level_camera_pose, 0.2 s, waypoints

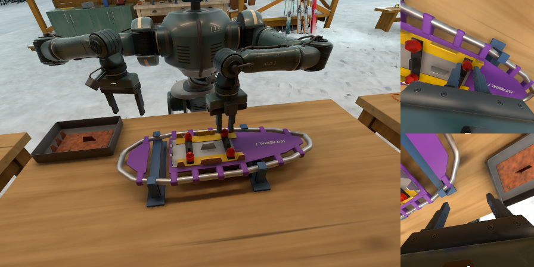R -254 340 546, 1 100 0, -98 1 18, 85. L 62 387 492, 0 100 0, 96 0 27, 28. Base. Camera 501, -3 64 77, 100 4 0
R437585386501600500402501518085 L516597373500600500596500527028 B500500500

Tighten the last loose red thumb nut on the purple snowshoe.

L516590373
